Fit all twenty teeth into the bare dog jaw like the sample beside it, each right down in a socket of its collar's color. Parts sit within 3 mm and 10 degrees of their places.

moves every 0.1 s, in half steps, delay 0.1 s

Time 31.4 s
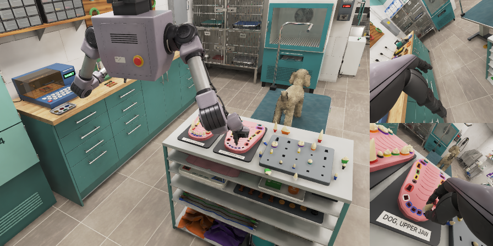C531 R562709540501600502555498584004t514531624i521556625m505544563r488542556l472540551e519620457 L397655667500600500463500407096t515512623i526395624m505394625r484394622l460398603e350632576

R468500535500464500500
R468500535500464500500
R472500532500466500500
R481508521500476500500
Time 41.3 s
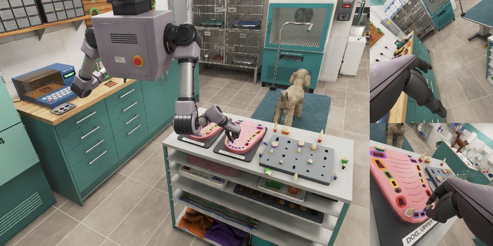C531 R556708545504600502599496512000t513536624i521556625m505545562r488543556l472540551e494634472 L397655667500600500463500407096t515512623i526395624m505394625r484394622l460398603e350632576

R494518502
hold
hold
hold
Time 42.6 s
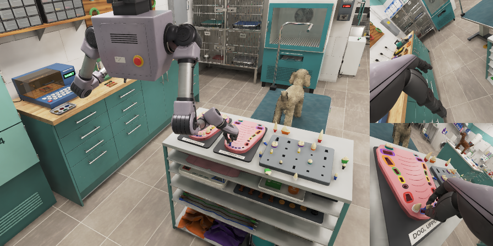C531 R554712545502600502599498516001t515535625i521557626m505545562r488543556l472540551e492635473 L397655667500600500463500407096t515512623i526395624m505394625r484394622l460398603e350632576

R500518500
R500518500
R500514500
R500510500
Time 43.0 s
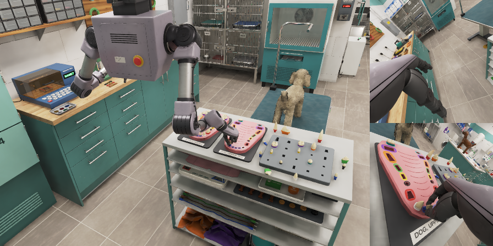C531 R554716545501600502599499517001t515535625i521557625m505545562r488543556l472540551e492636475 L397655667500600500463500407096t515512623i526395624m505394625r484394622l460398603e350632576

hold
hold
hold
R502502499
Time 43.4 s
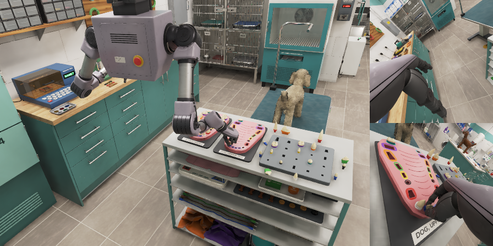C531 R554717545501600502599499517001t515535625i521557625m505545562r488543556l472540551e492636475 L397655667500600500463500407096t515512623i526395624m505394625r484394622l460398603e350632576

hold
hold
Rt503513496i499487495
R500502500t501505499i500496499
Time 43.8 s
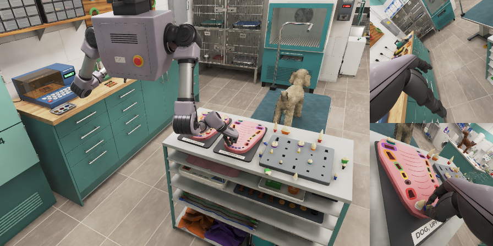C531 R554717545501600502599499517001t515535625i521556625m505545562r488543556l472540551e492636475 L397655667500600500463500407096t515512623i526395624m505394625r484394622l460398603e350632576

Rt500499500i500501500
hold
Rt500499500i500501500
hold
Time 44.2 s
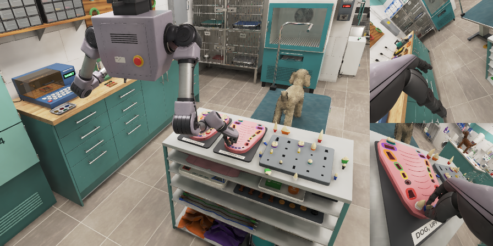C531 R554717545501600502599499517003t515534625i521558626m505545562r488543556l472540551e492636475 L397655667500600500463500407096t515512623i526395624m505394625r484394622l460398603e350632576

Rt500497500i500503500
Rt501493500i501507500m500499503r500499503l500499502
Rt501488499i501510499m500498507r500498506l501498505
R500496500t501487500i501508500m500498508r500497507l501497506
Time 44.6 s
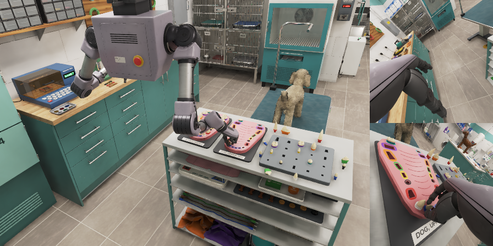C531 R554717545501600502599499517008t515530624i522563626m505544564r488542558l472540552e492636475 L397655667500600500463500407096t515512623i526395624m505394625r484394622l460398603e350632576

R500484500t500489499m500499507r500499506l500499505
R503470498500502500500t499498500i500501500m500500505r500500504l500500504
R518462487500508500500t499503500
R540460474500516500500
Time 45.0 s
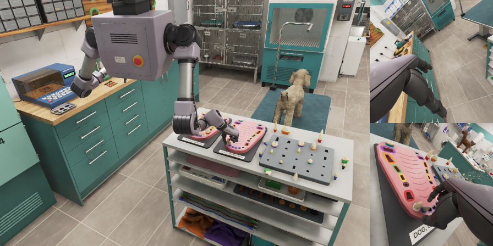C531 R555713545501600502599499516021t515520624i522569625m505543573r489540565l473538559e492635474 L397655667500600500463500407096t515512623i526395624m505394625r484394622l460398603e350632576

R568474454500528500500t500503500r500500501
R589492439499538498500
R599500432499542498500
R602500430500544500500m500500501
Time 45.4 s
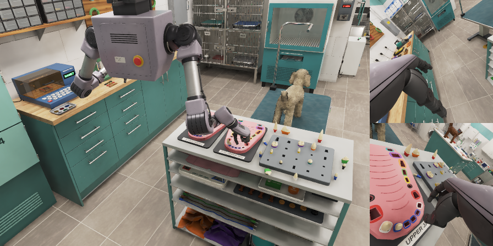C531 R571709534501600502600499492017t515523624i522569625m505543574r489540566l473538559e507631468 L397655667500600500463500407096t515512623i526395624m505394625r484394622l460398603e350632576

R604500429498544501500
R604498429497544500500
R605498430497544500500
R601500431500544500500
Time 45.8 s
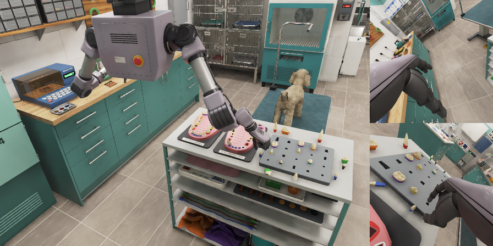C531 R593709518501600501592499460017t515523624i522569625m505543574r489540566l473538559e529624465 L397655667500600500463500407096t515512623i526395624m505394625r484394622l460398603e350632576

R592506437500540500500
R580512443497534500500
R550520467497522500500
R518524487499508498500
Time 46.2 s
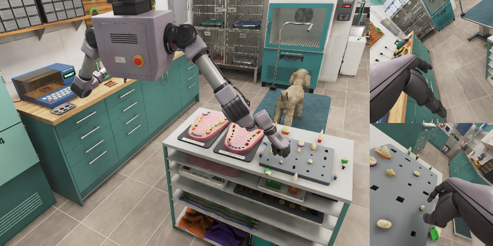C531 R612710505501600500577499436017t515524624i522569625m505543574r489540566l473538559e543619470 L397655667500600500463500407096t515512623i526395624m505394625r484394622l460398603e350632576

R502520496
R500508500500500500500
R501500502
hold
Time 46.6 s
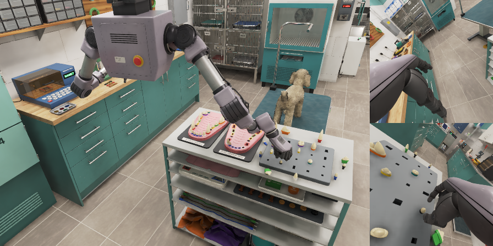C531 R614714504501600500576499435017t515524624i522569625m505543574r489540566l473538559e542622473 L397655667500600500463500407096t515512623i526395624m505394625r484394622l460398603e350632576

hold
hold
R500510500
R500520500502500499500t500504500i500496500
R499528498
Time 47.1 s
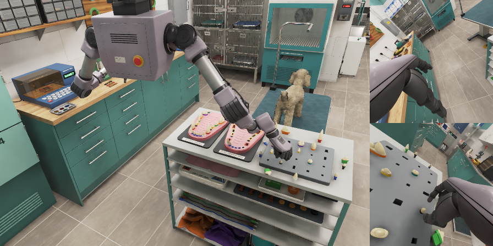C531 R614714504501600500576499435017t515524624i522569625m505543574r489540566l473538559e542622473 L397655667500600500463500407096t515512623i526395624m505394625r484394622l460398603e350632576

R499530498i500496500
R500522500500500497500t500503500i500496500
R498514501t500503500i500496500
R499506498t500503500i500496500
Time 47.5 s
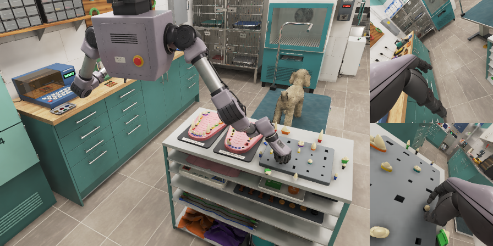C531 R614720504502600501576499435011t515528624i522564625m505543574r489540566l473538559e539626477 L397655667500600500463500407096t515512623i526395624m505394625r484394622l460398603e350632576

Rt500503500i500496500
Rt500503500i500496500
Rt500503500i500496500
Rt500504500i500495500
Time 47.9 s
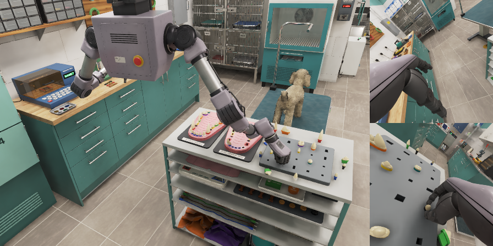C531 R614721504503600501576499435005t515531624i522559625m505543574r489540566l473538559e539627478 L397655667500600500463500407096t515512623i526395624m505394625r484394622l460398603e350632576

R500498500t500503499i500496498m500500499
R500488500t501509497i499491496m500500497r500500497l500500498
R500472500t502516494i499485493
R501450502t501511497i499490496m500500497r500500497l500500497
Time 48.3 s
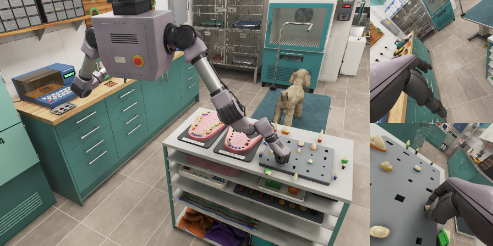C531 R613719504503600501576499435003t515532624i521557625m505543573r489540565l473538559e539626477 L397655667500600500463500407096t515512623i526395624m505394625r484394622l460398603e350632576

R496436505t502505499i500495498m500500497r500500497
R482448523500492500500t503505499i500494498m500500497l500500498
R464472543498482501500t503508498i499492497m500500497r500500497l500500498
R443490568498474501500t502510497i499490496m500500497r500500497l500500498
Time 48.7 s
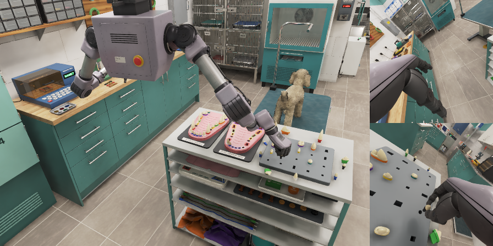C531 R612708506503600501577498437002t515533624i521557625m505543569r489540561l473538556e544617469 L397655667500600500463500407096t515512623i526395624m505394625r484394622l460398603e350632576

R430498584500468500500t501508498i499492497m500500497l500501498
R424500590500466500500t502510497i499490496m500500497r500501497l500501498
R422500594500464500500t503511497i499489496m500500497l500501498
R424502593500466500500t503513496i499487495m500501498l500501498
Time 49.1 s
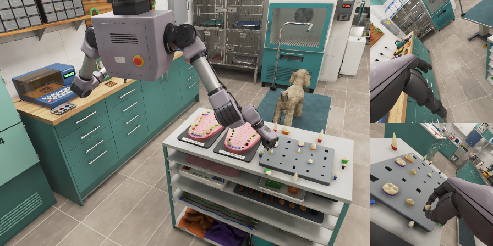C531 R598707523503600501590498455002t514533624i521557625m505543565r488541558l473539553e533625470 L397655667500600500463500407096t515512623i526395624m505394625r484394622l460398603e350632576

R426502592500466500500t503515495i499485494r500501499
R424500590500464500500m500501499r500502499l500501499
R423500592502464499500t503513496i499487495m500501499
R423500592502464499500t504514495i499486494
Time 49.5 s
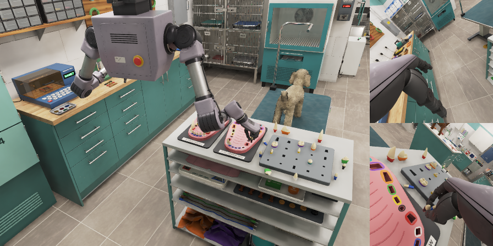C531 R581707543503600501598497481002t514533624i521557625m505544563r488542556l472540551e516636479 L397655667500600500463500407096t515512623i526395624m505394625r484394622l460398603e350632576

R424502593500466500500t504515495i499485494
R433508582500470500500
R444516567502474499500t503512497i499487495
R466522539502484499500t504514496i499485494
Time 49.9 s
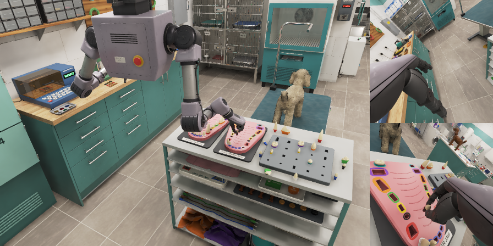C531 R565707563503600501600497506002t514534623i521557625m505545563r488543556l472540551e499643491 L397655667500600500463500407096t515512623i526395624m505394625r484394622l460398603e350632576

R484524516501492502500t504515495
R496514505t503513496i499487495
Rt503508498i500492497
Rt503506499i500494498
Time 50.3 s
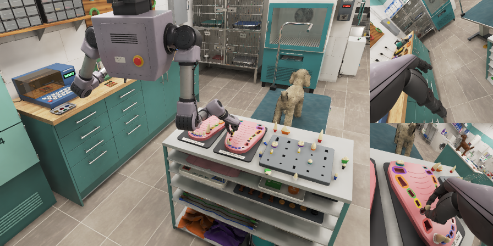C531 R560711568503600502599496514002t515533624i521557625m505545563r488543556l472540551e494644495 L397655667500600500463500407096t515512623i526395624m505394625r484394622l460398603e350632576

R502500499m500500501
Rt502507498r500500501
hold
hold
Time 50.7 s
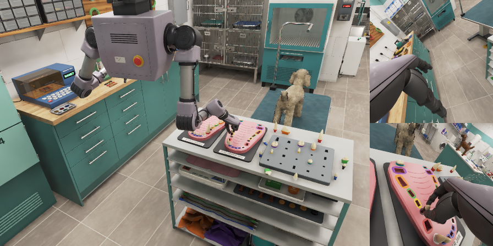C531 R560711568503600502599497514004t516532624i521557625m505545563r488543556l472540551e495644495 L397655667500600500463500407096t515512623i526395624m505394625r484394622l460398603e350632576

R502500499
R503502498
R503504498502500499500
R503506498
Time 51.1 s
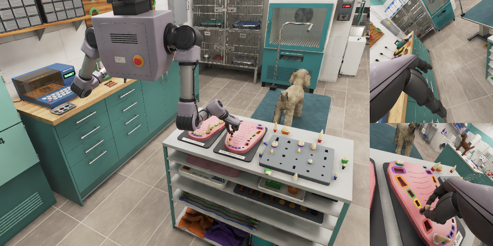C531 R561712568503600502599497514003t516532624i521557625m505545563r488543556l472540551e495644495 L397655667500600500463500407096t515512623i526395624m505394625r484394622l460398603e350632576

R500512497
R502516499
R500518500
R500516500
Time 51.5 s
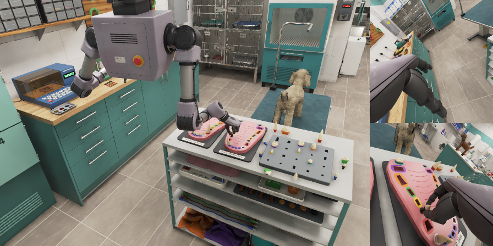C531 R561714567504600503599496514003t516532624i521557625m505545563r488543556l472540551e495644494 L397655667500600500463500407096t515512623i526395624m505394625r484394622l460398603e350632576

R500514500
R500510500
hold
hold
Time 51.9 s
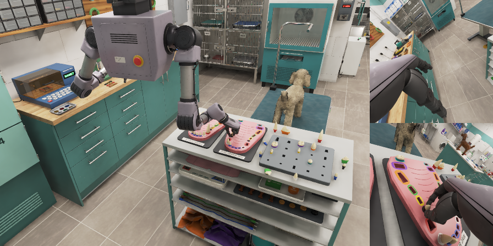C531 R561717567503600503599496514003t516532624i521557625m505545563r488543556l472540551e496644495 L397655667500600500463500407096t515512623i526395624m505394625r484394622l460398603e350632576

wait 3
R500502500t500504499i500497499
Rt500499500i500499500
Ri500501500
hold
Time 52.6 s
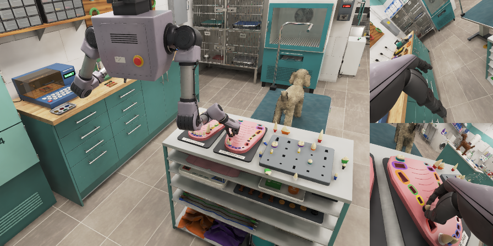C531 R561717567504600503599496514004t515532624i521558626m505545563r488543556l472540551e496644495 L397655667500600500463500407096t515512623i526395624m505394625r484394622l460398603e350632576

Rt500499500i500501500
Rt500498500i500501500
Rt500494500i500505500
Rt500490500i501509500m500499505r500498504l500499504
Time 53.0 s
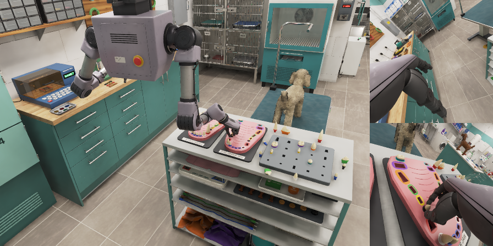C531 R561717567504600503599496514006t515531624i522559626m505545563r488543556l472540551e496644495 L397655667500600500463500407096t515512623i526395624m505394625r484394622l460398603e350632576

R500500500t500489500m500500506r500497507l501497505
R500496500t500491500m500500506r500498507l501498506
R502482499t500494501m500500505r500499505l500499504
R509468499499500498500t500501501m500499504l500500503
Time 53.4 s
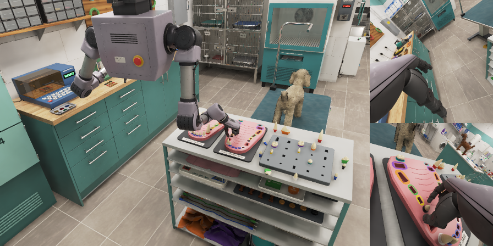C531 R561717567503600503599496514021t515520624i522568626m505545569r489540563l473538556e496644495 L397655667500600500463500407096t515512623i526395624m505394625r484394622l460398603e350632576

R535468495489496495500t500505500m500499503
R566476490480494492500t500506500r500500501l500500501
R597486485472492488500m500500501
R615496479465490486500
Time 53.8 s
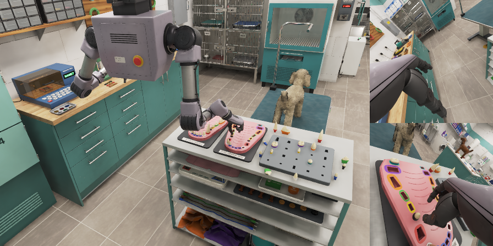C531 R569711566507600495598494516018t515522624i522568626m505543574r489540565l473538559e501644495 L397655667500600500463500407096t515512623i526395624m505394625r484394622l460398603e350632576

R623500479461490483500
R623504479463490482500
R607518481468490483500
R588532482474492487500
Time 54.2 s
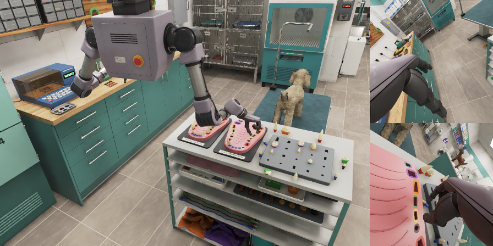C531 R595711560519593470596489526017t515524625i522568626m505544574r489540566l473538559e519644503 L397655667500600500463500407096t515512623i526395624m505394625r484394622l460398603e350632576

R552538490484494492500
R520536498
R502524499
R498508501
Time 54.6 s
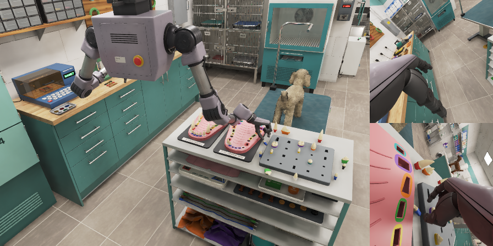C531 R608717557527587459594486532017t515524625i522568626m505544574r489540566l473538559e526643512 L397655667500600500463500407096t515512623i526395624m505394625r484394622l460398603e350632576

hold
hold
hold
R500510500501506502500t500504500i500496500
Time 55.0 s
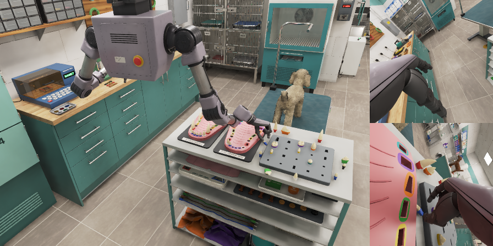C531 R608718557527587460594486532017t515524625i522568626m505544574r489540566l473538559e526643512 L397655667500600500463500407096t515512623i526395624m505394625r484394622l460398603e350632576

R501520502504512502500t500505500i500495500
R501526502504510502500t500505500i500494500
R500528500502506503500t500505500i500494500
R500522500501504502500t500505500i500494500
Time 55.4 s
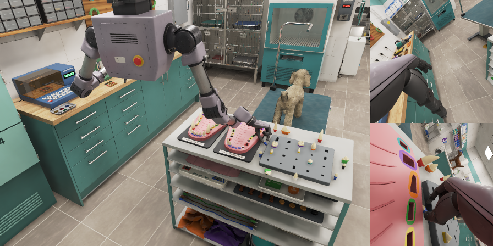C531 R608723558523589460596487526009t515529625i522563626m505544574r489540566l473538559e527643516 L397655667500600500463500407096t515512623i526395624m505394625r484394622l460398603e350632576

R501514502t500505500i500494500
R500508500t500505500i500494500
R499504498t501502499i500497499
Rt502506498i500493497m500500499r500500499l500500499
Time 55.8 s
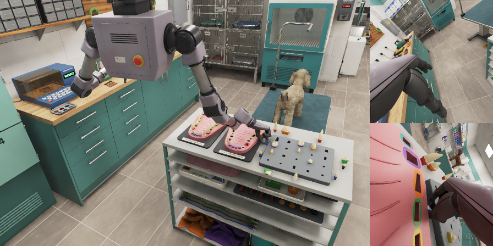C531 R608725558522589460596487524002t514533625i521558627m505544574r489540566l473538559e527643520 L397655667500600500463500407096t515512623i526395624m505394625r484394622l460398603e350632576

Rt502511496i499489495m500500497r500500497l500500497
R499502498t502512496
R499498498t503512497i499489496m500500497r500500497l500500498
R499484498t503510498i499491497m500500497r500500497l500500498
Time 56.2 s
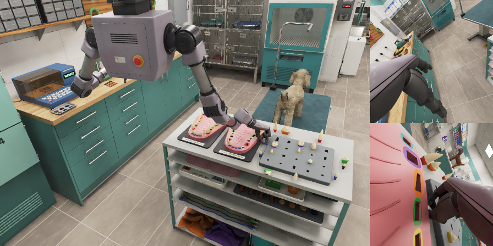C531 R608725558522589460596487524001t514534624i521556625m505544571r489540563l473538556e527643520 L397655667500600500463500407096t515512623i526395624m505394625r484394622l460398603e350632576

R499466498497498500500t503506499i499494498m500500497l500500498
R500444493490490500500t503505499i499495498m500500497r500500497l500500498
R497434485478480501500m500500497r500501498l500501499
R493448476466470500500i499494498l500501499
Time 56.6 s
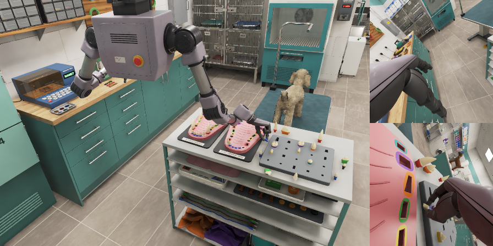C531 R608716556524587457595489530002t515534625i521557626m505544567r489540560l473538554e526643514 L397655667500600500463500407096t515512623i526395624m505394625r484394622l460398603e350632576

R489474471457462499500t502507498i499492498r500501499l500501499
R490488468451458500500t502508497i499491497m500501499r500501499l500501499
R491496467451458500500t502505498i500494498
R491498470448458500500
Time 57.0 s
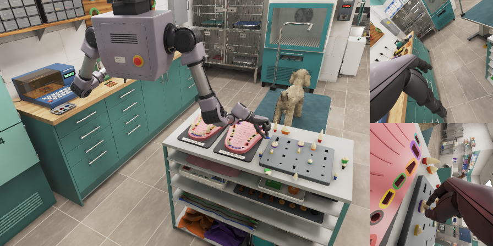C531 R607710550540570440582503557002t515533624i521557626m505544565r488542558l472539553e524643505 L397655667500600500463500407096t515512623i526395624m505394625r484394622l460398603e350632576

R489498471450458499500t502507498m500500501r500500501
R491496474448458500500l500500501
R491494474448460500500
R491494477449460497500t502506499
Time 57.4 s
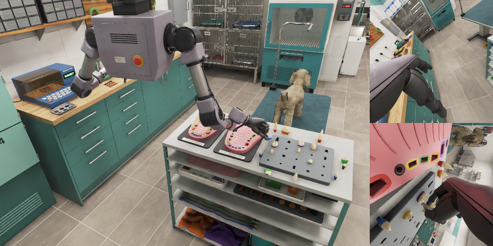C531 R605708543560544434560529574002t515533624i521557626m505545566r488542559l472539553e522642499 L397655667500600500463500407096t515512623i526395624m505394625r484394622l460398603e350632576

R489492478449460497500
R489492481447460498500
R488492484447462498500
R490492485448462495500
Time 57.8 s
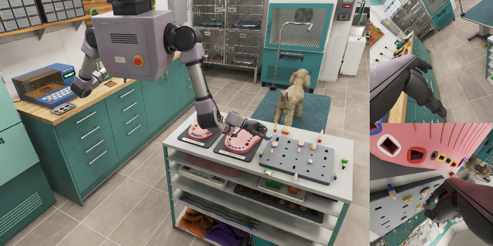C531 R604705539580518443539557572003t515533625i521557626m505545566r488542559l472539554e519642493 L397655667500600500463500407096t515512623i526395624m505394625r484394622l460398603e350632576

R487492485448460495500
R486492488448462495500
R484492492447462494500
R484492494447464494500
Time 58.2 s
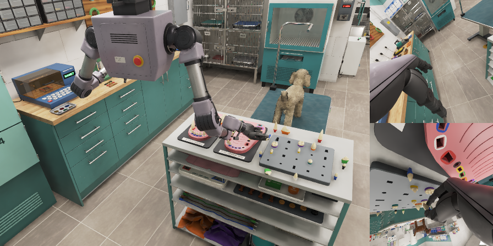C531 R602703537594496466522582553003t515533625i521557626m505545566r488542559l472539554e516640488 L397655667500600500463500407096t515512623i526395624m505394625r484394622l460398603e350632576

R484494494447464494500
R480494497447462494500
R479494498448462493500
R477496499449462490500
